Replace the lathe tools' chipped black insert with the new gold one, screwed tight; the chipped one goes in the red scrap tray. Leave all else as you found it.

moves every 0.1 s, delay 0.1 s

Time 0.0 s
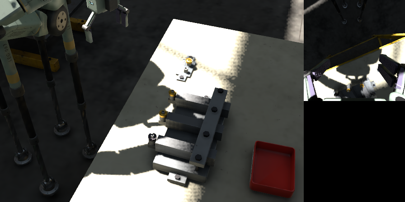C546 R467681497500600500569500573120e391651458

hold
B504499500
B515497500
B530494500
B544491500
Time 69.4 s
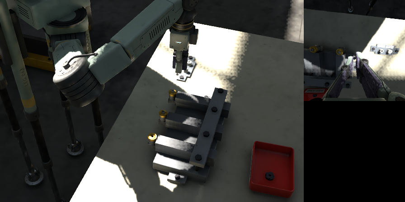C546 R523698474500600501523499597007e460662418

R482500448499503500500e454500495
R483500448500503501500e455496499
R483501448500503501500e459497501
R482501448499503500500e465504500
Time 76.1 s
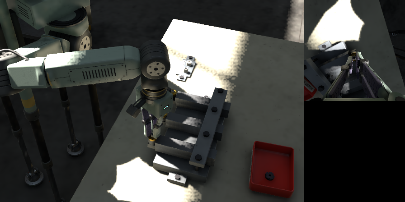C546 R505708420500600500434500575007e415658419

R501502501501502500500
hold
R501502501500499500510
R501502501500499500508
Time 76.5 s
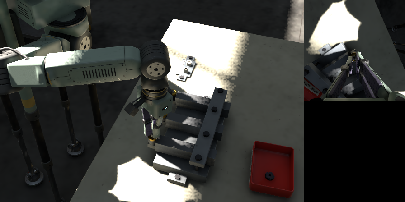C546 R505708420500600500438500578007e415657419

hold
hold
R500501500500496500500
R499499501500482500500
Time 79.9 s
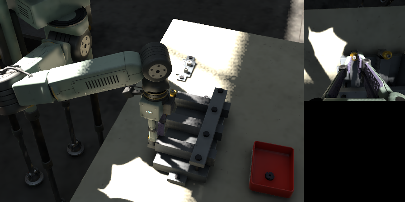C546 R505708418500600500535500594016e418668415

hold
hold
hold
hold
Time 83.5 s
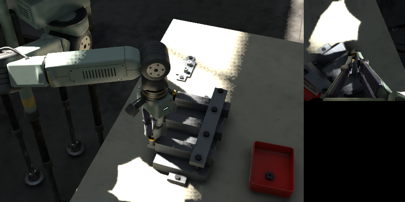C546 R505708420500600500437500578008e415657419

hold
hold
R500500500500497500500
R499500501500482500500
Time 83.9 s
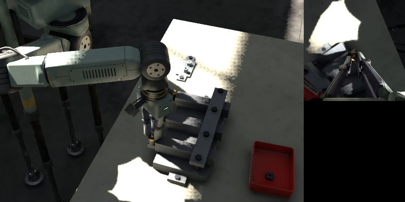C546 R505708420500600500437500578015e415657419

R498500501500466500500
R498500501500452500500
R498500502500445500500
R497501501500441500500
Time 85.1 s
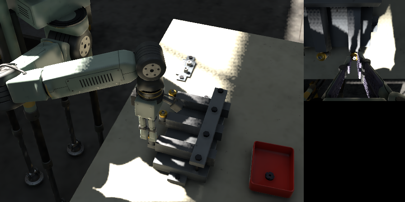C546 R502709419500600500478500402015e414666416

R501500496500440500500e501502499
R502500497500440500500e501499500
R503500498501440500500e503503498
R503500498500440500500e502498500
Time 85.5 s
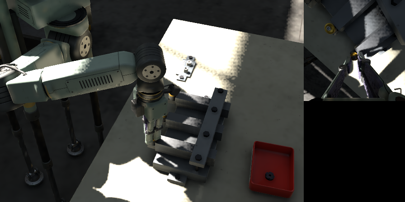C546 R503709418500600500562500422015e414667416

R503500498500439500500e503501499
R502500499500440500500e502498500
R503500500500440500500e503501499
R503500501500441500500e502498500
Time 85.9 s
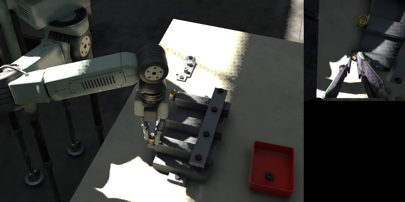C546 R504709417500600500600500501015e416667416

R503500502500440500500e503501499
R503500502500440500500e503506497
R502500502500444500500e502501499
R502500501500465500500
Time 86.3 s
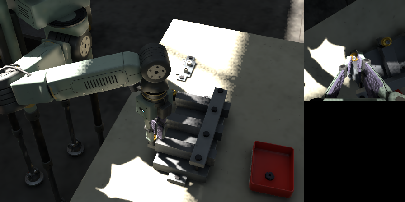C546 R505709418500600500562500578015e417668415

hold
hold
hold
R500500500500500500485
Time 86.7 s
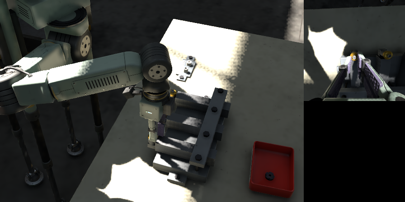C546 R505709418500600500536500593015e418667415

hold
hold
hold
hold
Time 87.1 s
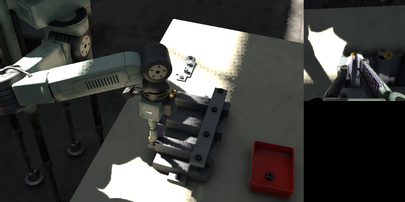C546 R505709418500600500535500593009e418667415

hold
hold
hold
R499500500500510500500e496493503
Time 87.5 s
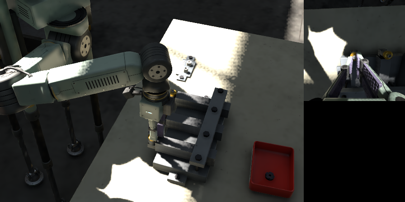C546 R505709418500600500536500593008e418667415

R498500499500526500500
R498500499500542500500
R497500499500552500500
R496500499500558500500
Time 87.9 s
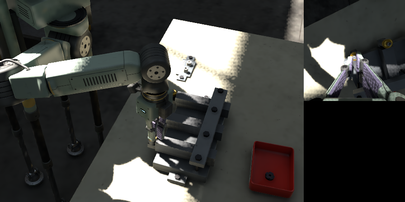C546 R505709418500600500573500568008e416663417

R496500500500559500500e496491505
R496500500500560500500e497496503
R496500501501559500500e497500501
R497500502501560500500e497501500
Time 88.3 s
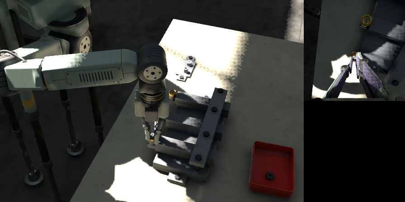C546 R503709417500600500599500486008e414658419

R497500503501560500500e498499501
R498500503500559501500e498497502
R498500504500559501500e499497502
R499500504500560500500e499501500
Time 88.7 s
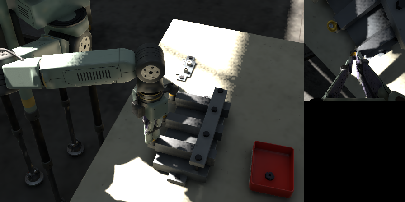C546 R502709418500600500551500414008e412658420

R500500504500559500500e499498501
R501500504500559500500e501501499
R502500503500560500500e501500499
R502500503500559500500e501499500
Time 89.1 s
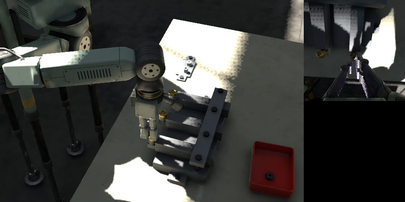C546 R502709420500600500465500406008e412658420

R503500502500560500500e502504498
R503500502500560500500e503501499
R504500501500560500500e503500499
R504500500500560500500e503506496
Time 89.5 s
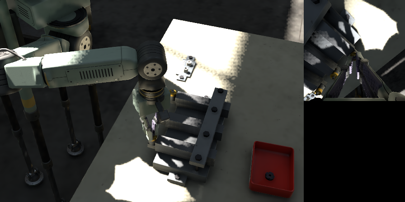C546 R503709421500600500405500468008e413658420

R504500499500561500500e503502498
R503500498500559500500e504502498
R503500498500559500500
R502500498500547500500e500488505
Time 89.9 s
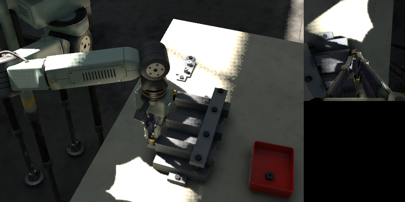C546 R505709420500600500416500554008e415659419

R500500499500522500500
R500500499500506500500
hold
hold
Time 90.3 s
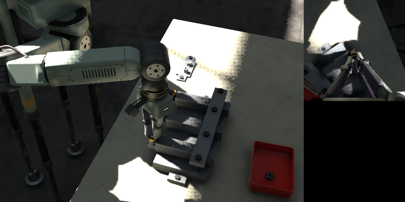C546 R505709420500600501437500578008e415656420

R500500500500500500510
R499500500500500500507
hold
hold
R500501500500490500500
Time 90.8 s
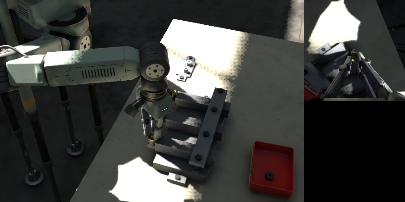C546 R505709420500600501437500578015e415656420

R500501501500474500500
R499500502500458500500
R497500502500448500500
R497500501500441500500e502526490
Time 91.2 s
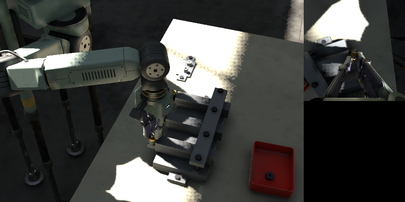C546 R505709420500600500414500552015e415659418

R497500500499440500500e501519493
R497500500500440500500e499507498
R496500499500441500500e497503500
R497500498500440500500e497500501
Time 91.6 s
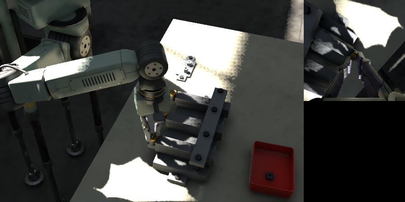C546 R503709421500600500406500467015e415667416

R498500497500439500500e497496502
R498500497500440500500e499501500
R499500497500439500500e499500500
R500500497500440500500e500500500
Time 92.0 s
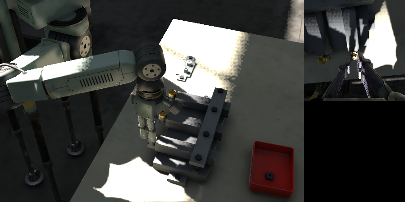C546 R502709419500600500468500405015e414667416

R500500497500440500500e499495502
R501500497500441500500
R502500497500442500500e502501499
R503501498501441500500e502501499
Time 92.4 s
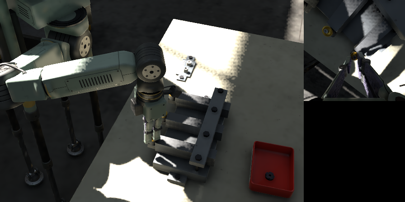C546 R502709418500600500554500416015e414667416

R503500498500441500500e502498500
R503500499500439499500e503502499
R503500500500439500500e502497500
R503500500500441500500e505502498
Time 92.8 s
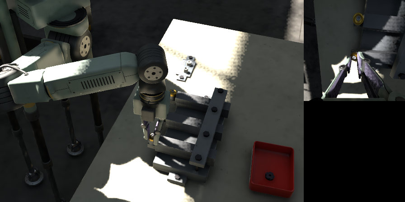C546 R504709417500600500599500489015e415667415

R503500501500441500500e503500499
R503501502500440500500e503501499
R503500502500441500500
R502500502500453500500
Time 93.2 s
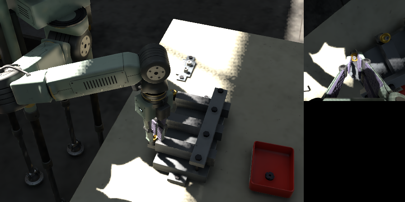C546 R505709418500600500571500570015e417667415

R501500501500478500500
R500500501500494500500
R500500500
hold
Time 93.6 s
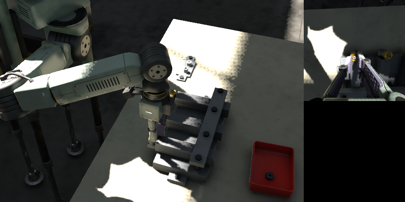C546 R505709419500600500535500593015e418671414

R500500500500500500485
hold
hold
R500500500
hold
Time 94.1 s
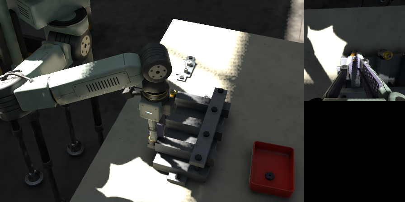C546 R505709418500600500535500594009e418671414

hold
hold
hold
R500500500500510500500
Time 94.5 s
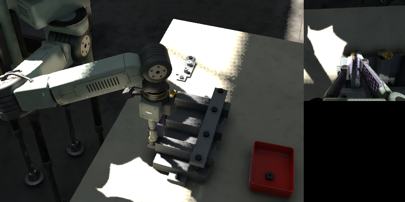C546 R505709418500600500535500594008e418671414

R499500499500526500500
R498500498500542500500e494484506
R497500498500552500500
R497500498500557500500
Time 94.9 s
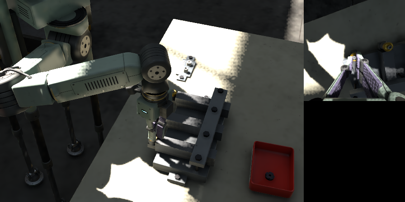C546 R505709418500600500566500575008e417667415

R497500499500559500500
R496500500500559500500e495484508
R496500501500560501500e496490506
R497500501500559501500e497496503
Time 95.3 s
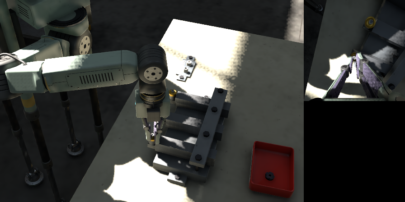C546 R504709417500600500600500497008e414659419

R497500502500559501500e497497502
R497500503500561500500e498501500
R498500503500559500500e498499501
R499500503500560500500e500501500
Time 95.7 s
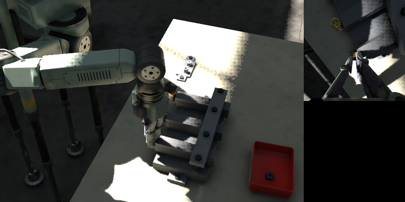C546 R502709418500600500560500420008e412658419

R500500503500559500500e500496502
R500500503501560500500e501498501
R501500503501560500500e502503498
R502500503500559501500e502500499
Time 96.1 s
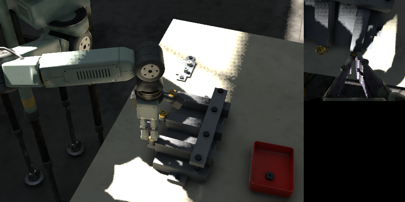C546 R502709419500600500475500403008e412657420

R502500503500560500500e503502498
R503500502500560500500e503505497
R503500501500561500500e504502498
R503500500500560500500e504502498
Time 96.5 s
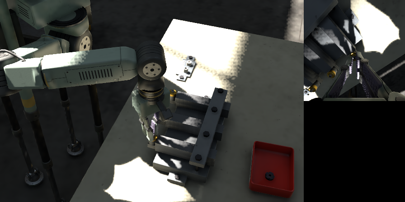C546 R503709420500600500409500458008e413659419

R503500500500560500500e503498500
R503500499500560500500e504500499
R503500498500560500500
R502500498500547500500e502490504
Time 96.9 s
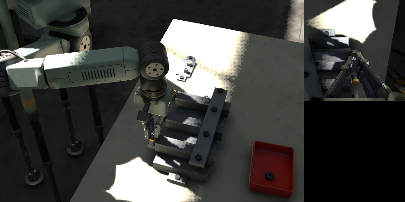C546 R504709420500600500410500544008e415659419

R501500499500522500500
hold
hold
R500500500500500500510
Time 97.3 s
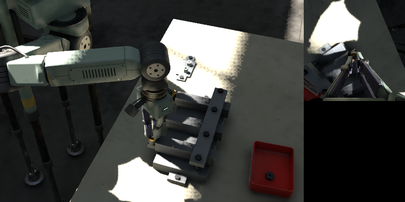C546 R505709420500600500437500578008e415656420

R500500500500500500507
hold
hold
R500501500500497500500
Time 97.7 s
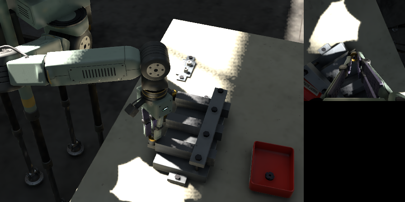C546 R505709420500600500437500578015e415656420

R499501501500482500500
R498501501500465500500
R498501501500452500500
R498501501500445500500
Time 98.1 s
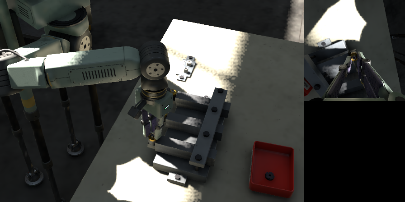C546 R505709420500600500419500558015e415659419

R497501501500440500500
R497501500500441500500e500512496
R497500499500440500500e499508498
R497500498500440500500e497500501
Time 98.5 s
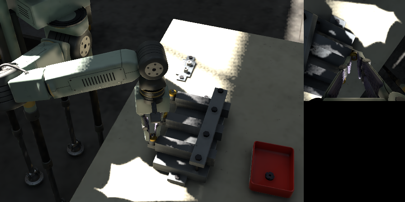C546 R503709421500600500403500477015e415666416

R497500498500440500500e497500501
R498500498500441500500e497498501
R499500497500439500500e499503499
R499500497500441500500e499498501
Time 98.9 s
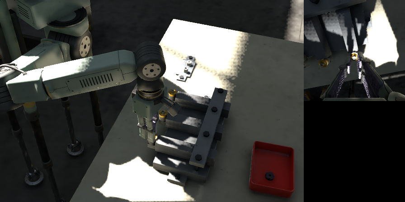C546 R502709420500600500457500410015e414667416

R500501497500440500500e501503499
R501500497500441500500e501499500
R502500497500439500500e502502499
R502500497500440500500e502499500
